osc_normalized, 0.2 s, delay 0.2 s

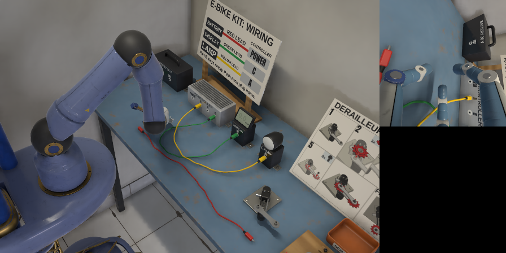R 493 124 910, 50 68 -54, 85 -26 45, 41, tips 0 -29 147, 24 14 147, -25 14 147. Base. Camera -111 -826 1882, 46 57 -68, 79 -62 1

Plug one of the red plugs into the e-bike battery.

[-0.178, 0.044, -0.039, -0.129, 0.064, 0.312, 0.39, 0.000, 0.000, 0.000, 0.000, 0.000, 0.000, 0.000, 0.000, 0.000, 0.000, 0.000, 0.000]
